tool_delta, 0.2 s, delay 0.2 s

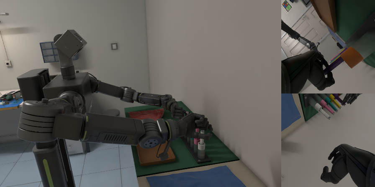R 201 322 530, 91 4 -42, 42 -2 91, 13, tips 14 22 91, 14 57 92, 6 37 63, -8 34 55, -18 33 50. L 209 433 873, 80 1 -59, 59 2 80, 5, tips 14 -25 90, 15 -49 91, 5 -38 52, -9 -35 47, -18 -35 43. Base. Camera 564, -2 32 95, 100 7 0

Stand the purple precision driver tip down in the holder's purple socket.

R500500500500500500499t500500500i500500500m500500500r500500500l500500500 L504500500500500500495t501495498i501504498m500500501r500500500l501501500
